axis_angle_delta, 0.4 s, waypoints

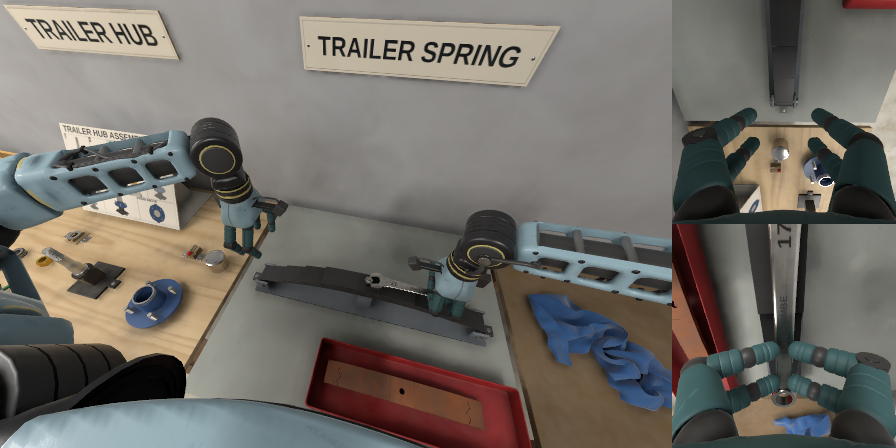R 380 -155 120, 1 0 -100, 100 -3 1, 7, tips 19 -11 108, 19 12 108, -19 11 108, -19 -11 108. L 379 259 211, 0 0 -100, -100 0 0, 56, tips 19 36 131, 19 -36 131, -19 -36 131, -19 36 131. Base. Camera 129 19 610, 63 15 -76, 23 -97 0

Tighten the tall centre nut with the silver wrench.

right position: -1.8 0.5 0.0; rotation: 0.06 0.10 -0.99 5.7; gripper: 0.0; thumb: 0.0 1.0 -0.8; index: 0.0 -1.6 -1.5; middle: 0.0 -1.5 -1.3; ring: 0.0 1.4 -1.0
left position: 0.0 0.0 0.0; rotation: 0.97 -0.24 0.03 0.1; gripper: 5.7; thumb: 0.0 0.1 0.0; index: 0.0 0.0 0.0; middle: 0.0 0.0 0.0; ring: 0.0 0.0 0.0
base: 0.0 0.0 0.0
